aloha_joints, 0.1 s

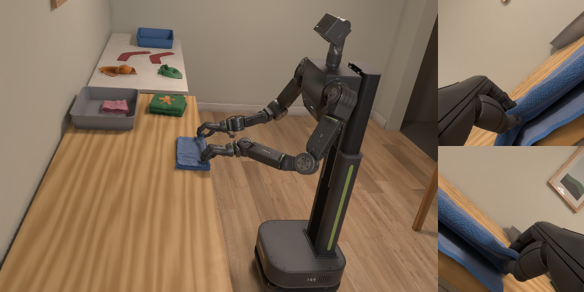R joints 15 23 -37 92 -40 -38 71, 605 -150 31, 64 -1 -77, 77 -1 64, 1, tips 12 34 103, 16 49 105, 3 48 104, -10 43 102, -23 45 91. L joints 20 17 -44 87 -43 -43 74, 612 85 34, 64 -1 -77, -77 0 -64, 0, tips 13 -31 105, 18 -43 106, 1 -42 107, -11 -38 102, -24 -40 92. Torso joints 744. Base. Camera 847 1742 964, -16 -88 -46, -99 13 10
[0.356, 0.295, -0.771, 1.525, -0.748, -0.744, 1.284, 0.00, 0.013, -0.031, 0.105, 0.018, -0.043, 0.106, 0.001, -0.042, 0.107, -0.011, -0.038, 0.102, -0.024, -0.040, 0.092, 0.265, 0.401, -0.649, 1.599, -0.700, -0.656, 1.243, 0.02, 0.012, 0.034, 0.103, 0.016, 0.049, 0.105, 0.003, 0.048, 0.104, -0.010, 0.043, 0.102, -0.023, 0.045, 0.091, 0.744, 0.000, 0.000, 0.000]

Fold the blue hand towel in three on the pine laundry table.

[0.346, 0.297, -0.774, 1.524, -0.740, -0.745, 1.283, 0.00, 0.018, -0.065, 0.087, 0.015, -0.023, 0.095, 0.004, -0.031, 0.100, -0.011, -0.038, 0.102, -0.023, -0.041, 0.092, 0.264, 0.403, -0.658, 1.587, -0.692, -0.656, 1.249, 0.00, 0.017, 0.060, 0.089, 0.016, 0.032, 0.098, 0.004, 0.042, 0.101, -0.010, 0.043, 0.102, -0.023, 0.045, 0.091, 0.744, 0.000, 0.000, 0.000]
